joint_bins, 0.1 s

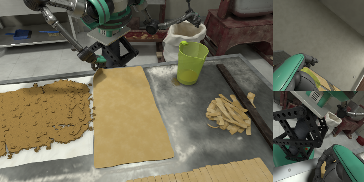R joints 39 128 -76 139 139 -52 -111, 146 -323 38, -14 3 -99, -4 100 3, 0, tips 18 37 107, 20 50 108, 6 45 63, -10 43 56, -22 42 51. L joints 29 14 3 105 100 -63 14, 518 85 288, -18 -98 -4, -91 18 -38, 96, tips 15 12 123, 21 -106 124, 4 -106 125, -13 -107 122, -28 -104 102. Torso joints 220. Camera 901 -980 783, -41 59 -70, 82 57 -1

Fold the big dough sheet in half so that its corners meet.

128 128 128 128 128 128 128 0 128 128 128 128 128 128 128 128 128 128 128 128 128 128 128 128 128 128 128 128 128 128 255 128 128 128 128 128 128 128 128 128 128 128 128 128 128 128 128
